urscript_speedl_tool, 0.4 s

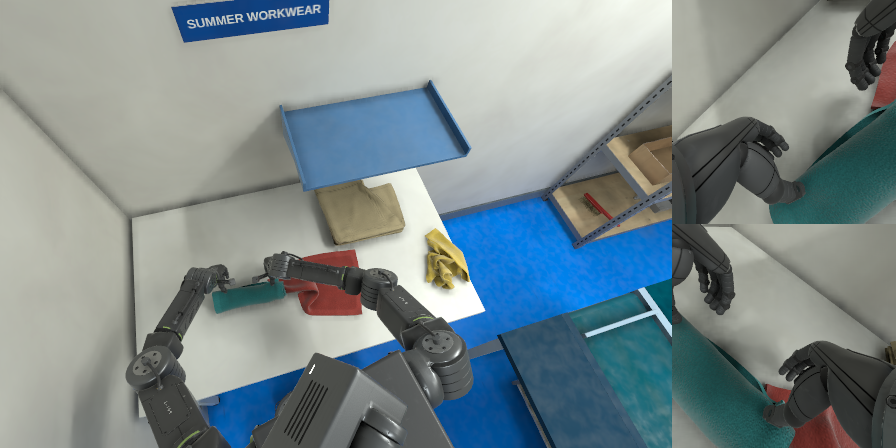R -164 1163 401, -8 95 -29, -33 25 91, 42, tips 12 12 104, 18 67 105, 3 67 105, -10 67 102, -23 69 92. L -313 1165 374, 13 96 -23, 16 -25 -95, 43, tips 13 -12 105, 18 -67 105, 3 -67 105, -10 -67 102, -24 -69 92. Base. Camera 1214, 5 88 47, 100 -6 0

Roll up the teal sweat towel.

speedl(in_tool([-0.020, -0.009, -0.030, -0.03, -0.04, -0.08]), a=5) # right
rq_move(97) # right
set_thumb([0.000, -0.014, 0.000]) # right
set_index([0.000, 0.013, -0.001]) # right
set_middle([0.000, 0.013, 0.002]) # right
set_ring([0.000, 0.012, 0.000]) # right
set_little([-0.001, 0.013, -0.001]) # right
speedl(in_tool([0.003, 0.005, -0.013, 0.04, -0.04, -0.01]), a=5) # left
rq_move(99) # left
set_thumb([0.000, 0.013, 0.000]) # left
set_index([0.000, -0.013, 0.000]) # left
set_middle([0.000, -0.012, 0.000]) # left
set_ring([0.000, -0.014, 0.000]) # left
set_little([0.000, -0.014, -0.001]) # left
set_base([0.000, 0.000, 0.000])
